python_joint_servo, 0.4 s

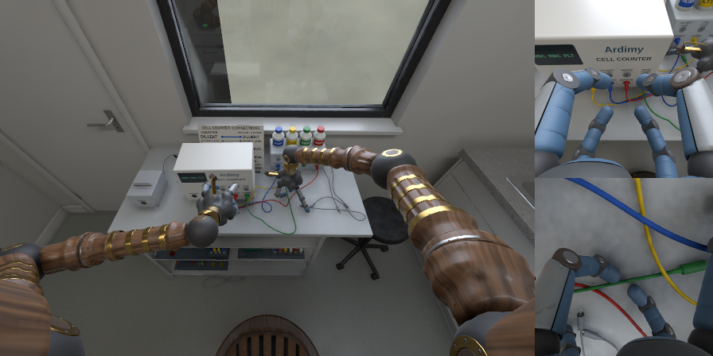R joints 18 71 -114 59 85 -60 98, 770 -103 829, 0 0 -100, 62 -79 0, 21, tips 0 -19 162, 146 0 158, 0 21 162, -146 0 158. L joints 66 60 -125 138 -9 -83 -142, 594 169 1064, 82 0 -58, 40 -71 58, 56, tips 0 38 179, 38 0 179, 0 -38 179, -38 0 179. Torso joints 505. Base. Head 0 50. Camera 114 2 1745, 64 0 -77, 0 -100 0
right.servo_j([0.314, 1.241, -1.986, 1.028, 1.477, -1.049, 1.713])
right.gripper.move(0.021)
right.move_thumb(0.000, -0.019, 0.162)
right.move_index(0.146, 0.000, 0.158)
right.move_middle(0.000, 0.021, 0.162)
right.move_ring(-0.146, 0.000, 0.158)
left.servo_j([1.159, 1.052, -2.180, 2.417, -0.157, -1.457, -2.486])
left.gripper.move(0.056)
left.move_thumb(0.000, 0.038, 0.179)
left.move_index(0.038, 0.000, 0.179)
left.move_middle(0.000, -0.038, 0.179)
left.move_ring(-0.038, 0.000, 0.179)
torso.move(0.505)
base.move(0.000, 0.000, 0.000)
head.move(0.001, 0.874)

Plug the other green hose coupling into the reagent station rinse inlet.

right.servo_j([0.312, 1.237, -1.986, 1.022, 1.478, -1.048, 1.710])
right.gripper.move(0.010)
right.move_thumb(0.000, -0.014, 0.163)
right.move_middle(0.000, 0.014, 0.163)
left.servo_j([1.159, 1.053, -2.179, 2.417, -0.156, -1.457, -2.486])
left.move_index(0.038, 0.000, 0.178)
left.move_ring(-0.038, -0.001, 0.179)
